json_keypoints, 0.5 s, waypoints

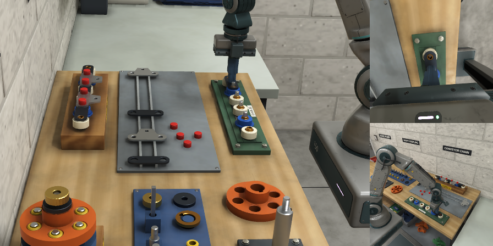R 351 -328 49, 0 0 -100, -100 -1 0, 0. Base. Camera 644 1259 698, -9 -89 -44, -100 8 5
{"arm": {"points": [350.5, -328.0, 169.0, 360.7, -328.2, 49.1, 340.7, -328.3, 49.0]}, "base": [0.0, 0.0, 0.000]}

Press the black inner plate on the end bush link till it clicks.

{"arm": {"points": [374.7, -312.9, 193.0, 403.9, -309.1, 72.8, 344.6, -318.5, 73.1]}, "base": [-0.2, 0.0, -0.001]}
